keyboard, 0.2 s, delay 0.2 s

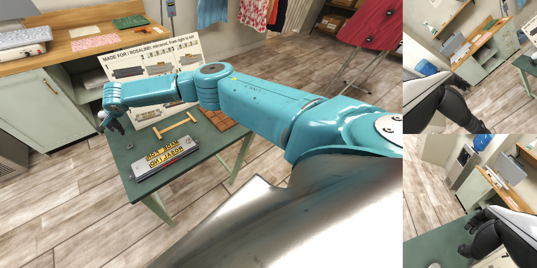R -336 473 391, 0 100 0, -85 0 53, 34, tips 15 22 124, 24 71 126, 6 71 125. L -551 101 59, 0 100 0, 61 0 -79, 96, tips 15 12 123, 21 -106 124, 4 -106 125. Base. Head -38 52. Camera 520, 0 79 62, 100 0 0

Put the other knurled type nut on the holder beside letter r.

R> d5 r4 s5 q5
